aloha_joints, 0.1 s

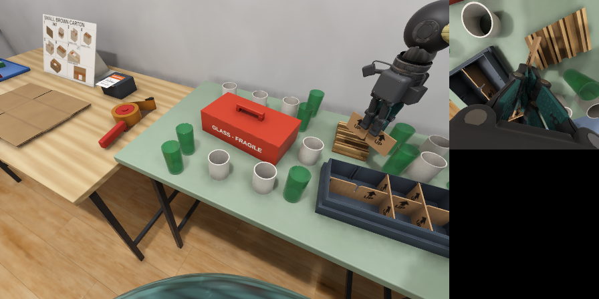R joints 137 48 52 113 -62 -80 15, 657 -238 148, 0 0 -100, 60 -80 0, 2. Torso joints 466. Base. Camera 129 21 497, 69 19 -70, 26 -96 0
[2.396, 0.842, 0.907, 1.969, -1.091, -1.392, 0.264, 0.02, 0.466, 0.000, 0.000, 0.000]

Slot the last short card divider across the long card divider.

[2.453, 0.855, 0.880, 2.032, -1.070, -1.382, 0.450, 0.00, 0.465, 0.000, 0.000, 0.000]
